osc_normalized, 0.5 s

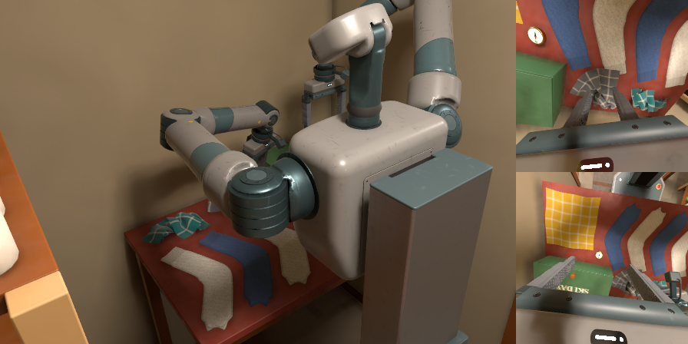R 523 -308 340, 0 1 -100, 0 100 1, 128. L 651 -100 170, 24 9 -97, -35 94 0, 50. Base. Camera -522 587 980, 74 -44 -50, -55 -83 -7

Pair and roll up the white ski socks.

[-0.014, 0.043, 0.018, -0.009, -0.003, 0.000, -1.00, -0.012, 0.037, 0.011, -0.007, -0.002, 0.000, 0.22, -0.203, 0.565, 0.019]
